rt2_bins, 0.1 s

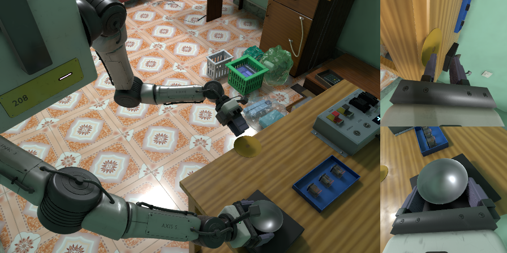R 639 206 63, 39 81 -44, 90 -43 0, 89. L 402 464 48, 90 -19 -38, 37 -8 92, 31. Base. Camera 742 -179 849, -45 49 -74, 74 67 0

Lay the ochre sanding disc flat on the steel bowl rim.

0 128 128 128 128 128 128 19 121 130 124 125 115 128 172 128 128 128
